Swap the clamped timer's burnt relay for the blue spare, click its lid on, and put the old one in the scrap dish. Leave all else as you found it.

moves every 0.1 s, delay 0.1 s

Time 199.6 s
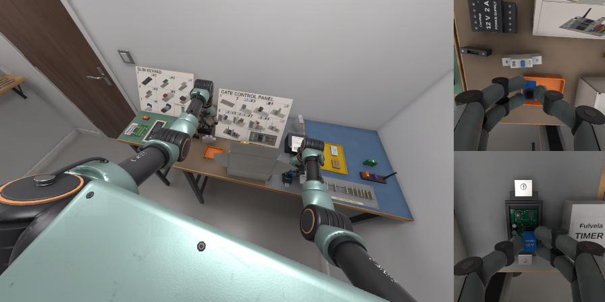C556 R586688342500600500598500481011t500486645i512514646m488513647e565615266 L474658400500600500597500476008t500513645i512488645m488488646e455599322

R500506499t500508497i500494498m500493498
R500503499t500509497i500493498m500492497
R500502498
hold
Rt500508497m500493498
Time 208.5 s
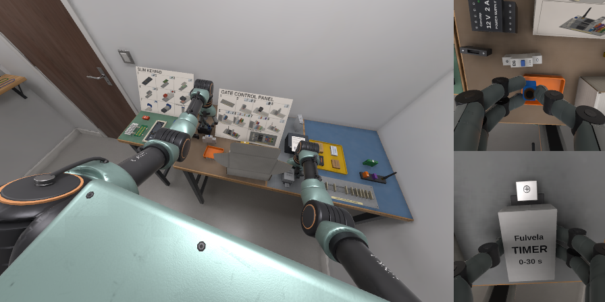C556 R585693344500600500597500476047t500468645i512532646m488532646e566612270 L474658401500600500597500476008t500513645i512488645m488488646e456599323

R500509498
R500508498
R500505498
R500502498
R500499498 Lm500523488
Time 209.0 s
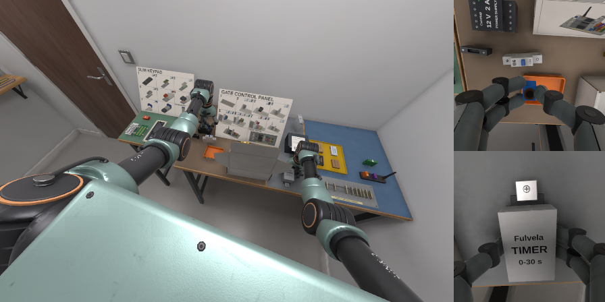C556 R585693344500600500597500476047t500468645i512532646m488532646e566612269 L474658401500600500597500476008t500513645i512488645m488488646e456598323

R500496498
hold
hold
hold
Rt500518495i500486497m500486497
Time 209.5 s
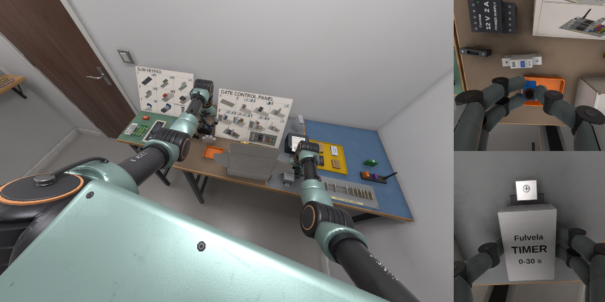C556 R584692343500600500597500476047t500468645i512532646m488532646e565613267 L474658400500600500597500476008t500513645i512488645m488488646e455599322

Rt500500499i500499500m500499500
Rt500499500i500501500m500501500
Rt500498500i500503500m500503500
Rt500497500i500504500m500504500
Rt500496500i500504500m500504500
hold
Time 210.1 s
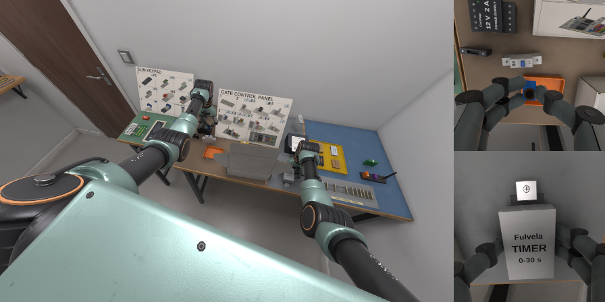C556 R584692343500600500597500476055t500464645i512536646m488536646e565613268 L474658400500600500597500476008t500513645i512488645m488488646e455599322

hold
R500496499
R500489498
R503479497 L501501495
R511471495 L502505490
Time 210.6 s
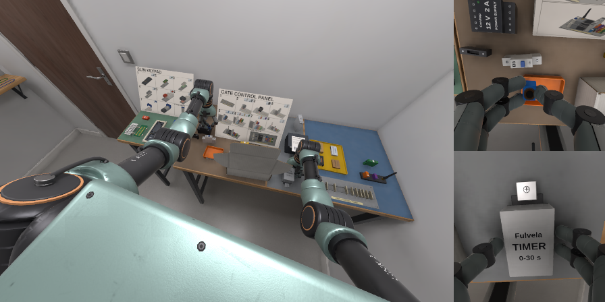C556 R585687343500600500597500476060t500461645i512538646m488538646e564614266 L474659400500600500597500476008t500513645i512488645m488488646e455599322

R523467493t500492500i500508500m500508500 L504513481
R537468489 L507523471
R545473487 L509528466
R546476487 L509529465
R540480489 L508526469
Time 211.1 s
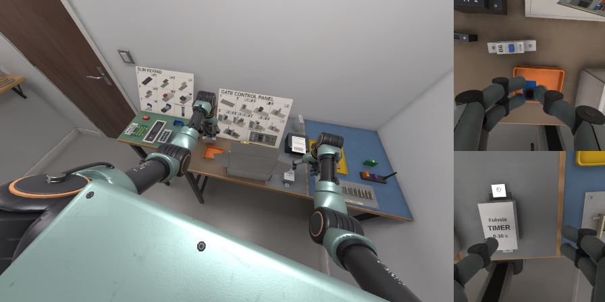C556 R602673339500600500597500476074t500454645i512545646m488545646e576615263 L477670388500600500597500476008t500513645i512488645m488488646e455613309

R526486492 L505516480
R515491495 L502509488
L500504495
hold
hold
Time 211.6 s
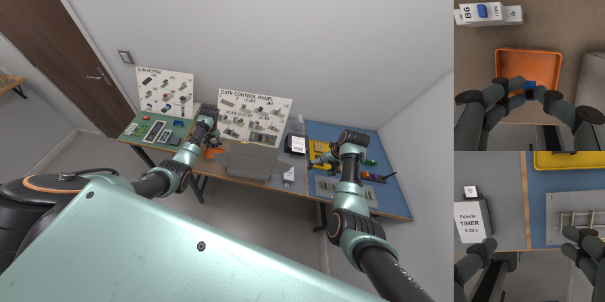C556 R612668336500600500597500476075t500453645i512545646m488546646e581613262 L479677380500600500597500476008t500513645i512488645m488488646e455617304

hold
hold
hold
hold
L499499500
hold
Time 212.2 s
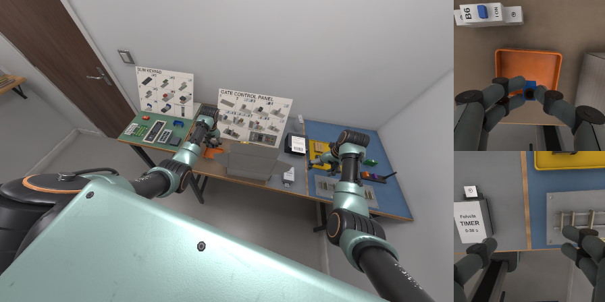C556 R612668336500600500597500476075t500453645i512545646m488546646e581613262 L479677380500600500597500476008t500513645i512488645m488488646e455617304

hold
hold
L499505498
L498512497
L498522497
L499528497501500500500
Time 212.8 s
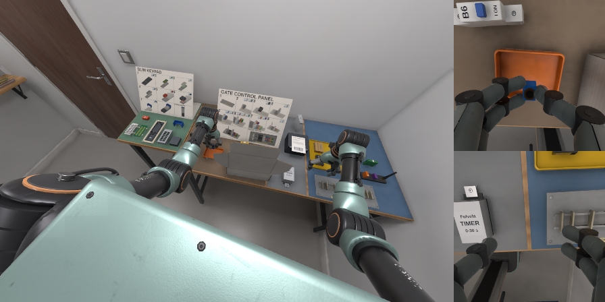C556 R612668336500600500597500476075t500453645i512545646m488546646e581613262 L479681380500600500597500476008t500513645i512488645m488488646e455617304

L500526498
R500499499 L499521498t500478489i500518491m500519491
L499511499t500492497i500506498m500507498
L500506498t500501500i500499500m500499500
L500501499t500502500i500498500m500498500
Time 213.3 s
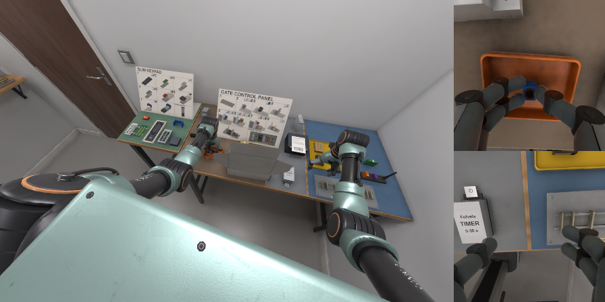C556 R612668336500600500597500476075t500453645i512545646m488546646e581613262 L479693380500600500597500476010t500515645i512487646m488487647e456617305

Lt500503500i500497500m500497500
Lt500503500i500496500m500496500
Lt500505500i500495500m500495500
hold
Li500497501m500497500
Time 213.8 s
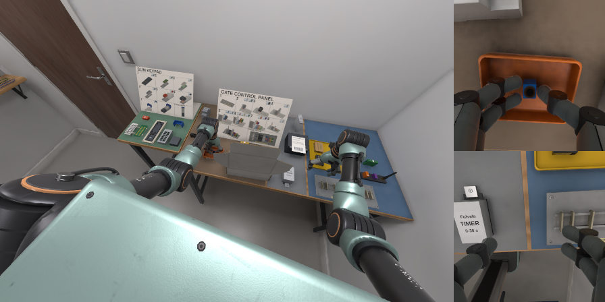C556 R612668336500600500597500476075t500453645i512545646m488546646e581613262 L479693380500600500597500476020t500519645i512482646m488482646e456617305

hold
L499492498
L500484498500500499500
L503473498500499497500
L508464497499498495500t500501500i500499500m500499500
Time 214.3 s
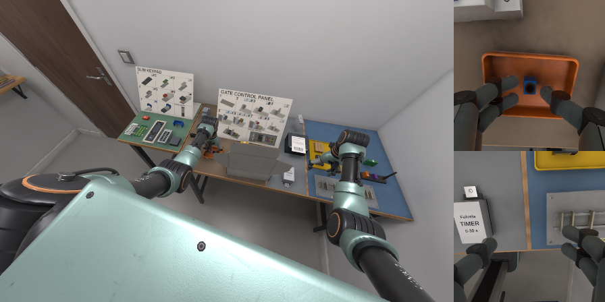C556 R612668336500600500597500476075t500453645i512545646m488546646e581613262 L479688379501600500597499477024t500521645i512480647m488480647e454618303

L517461494498497491500
L526465491497496487500
L533474489497497488500
L536485488497498492500
L533497488
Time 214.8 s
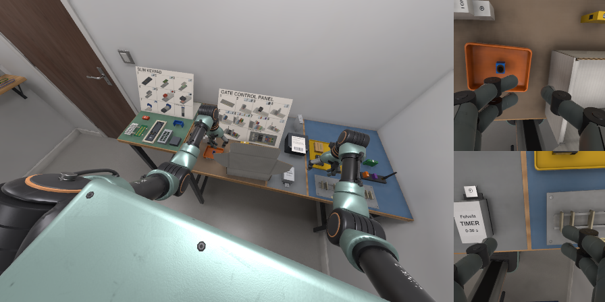C556 R612668336500600500597500476075t500453645i512545646m488546646e581613263 L492672376519598497597481482026t500522645i512479647m488479647e457619301

L528507490
L518516493
L509520497
L503517498
L501512498
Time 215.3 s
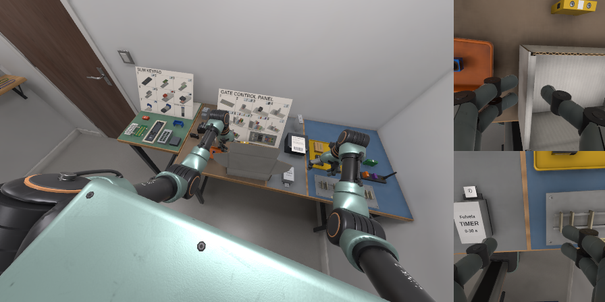C556 R612668336500600500597500476075t500453645i512545646m488546646e581613262 L503679372520598496596479483026t500522645i512479647m488479647e462618300

hold
hold
hold
hold
Lt500495500i500506500m500505500
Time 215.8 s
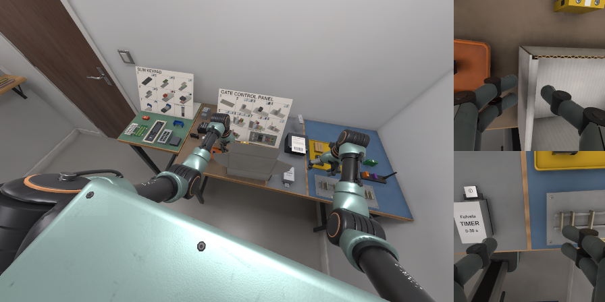C556 R612668336500600500597500476075t500453645i512545646m488546646e581613263 L504680372520598496596479483026t500522645i512479647m488479647e463618300

hold
Lt500495500m500505500
Lt500495500i500506500m500505500
Lt500495500i500506500m500505500
Lt500495500i500506500m500505500
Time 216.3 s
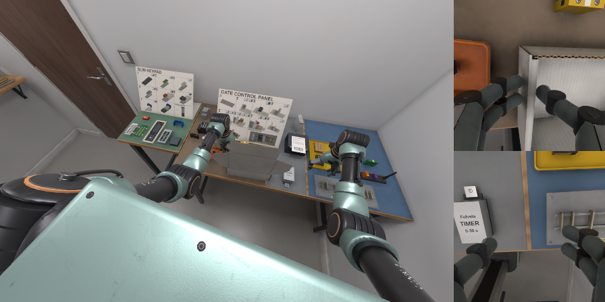C556 R612668336500600500597500476075t500453645i512545646m488546646e581613262 L504680372521598496596479483011t500515645i512487647m488486647e463618300

Lt500495500i500503500m500505500
Lt500501500i500500499m500502500
Lt500495498i500505498m500504499
Lt500490495i500509496m500507496
Lt500486494i500512496m500510496
Lm500509496
L501499498i500510496
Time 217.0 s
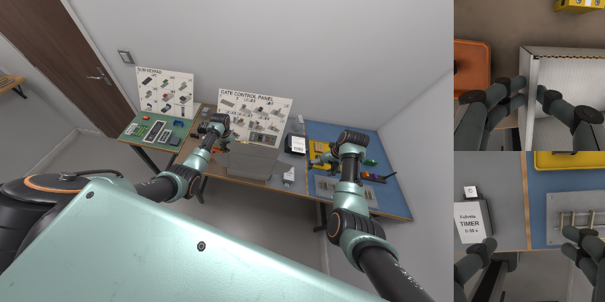C556 R612668336500600500597500476075t500453645i512545646m488546646e581613262 L504680372520598496596479483005t500512645i512490647m488489646e463618300

L504499498500499500500
L508499496500497500500
L513499495500496500500
L515499494500496500500
L516499494500495499500
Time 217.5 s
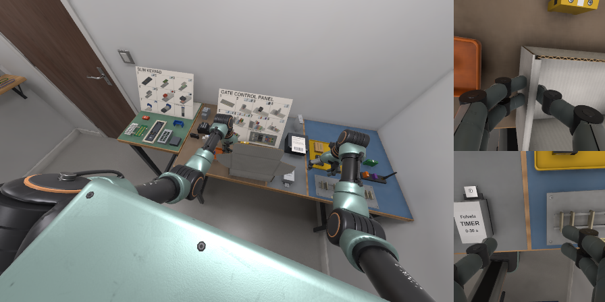C556 R612668336500600500597500476075t500453645i512545646m488546646e581613262 L509681371520598497597480488005t500512645i512490646m488489646e466618299

L513499495500496499500
L510499495500497500500
L506499497500498500500
L502499498
hold
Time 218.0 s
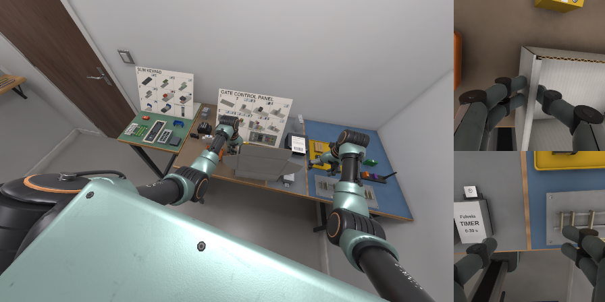C556 R612668336500600500597500476075t500453645i512545646m488546646e581613263 L514681369521598498598479493005t500512645i512490646m488489646e469618297

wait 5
L499500499
hold
hold
Lt500494497i500504498m500505498
Lt500499500i500501500m500501500
Lt500501500i500498500m500498500
Lt500502500i500497500m500497500
Lt500504500i500496500m500496500
L499499499t500507500i500492500m500493500
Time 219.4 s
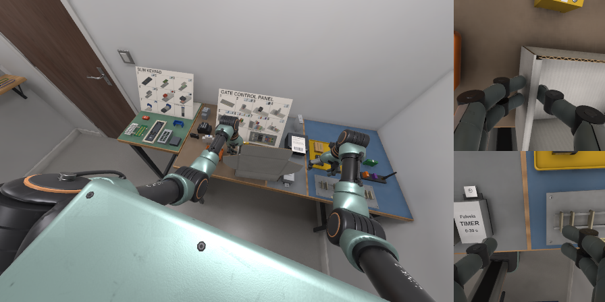C556 R612668336500600500597500476075t500453645i512545646m488546646e581613263 L514681369521598498598479493011t500515646i512487646m488486646e469618297

Lm500495500
hold
L499499499t500501500
hold
L499496499
